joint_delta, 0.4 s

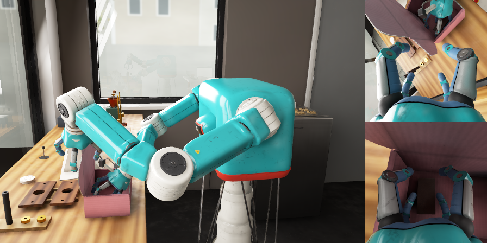R joints 64 8 -75 82 17 -80 -141, 517 57 40, 69 8 -72, -43 -76 -49, 69, tips 0 -41 123, 41 0 123, 0 41 123, -41 0 123. L joints 61 45 -26 86 -92 92 -141, 550 188 257, 13 -56 -82, -99 2 -17, 83, tips 0 48 123, 48 0 123, 0 -48 123, -48 0 123. Torso joints 410. Base. Camera 354 1053 571, -12 -96 -24, -99 12 1

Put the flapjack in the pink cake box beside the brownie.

R525515527553527449490504t500499500i502500500m500502500r499500500 L499500500500500499500501t500500500i500500500m500500500r500500500 T501 B500500500
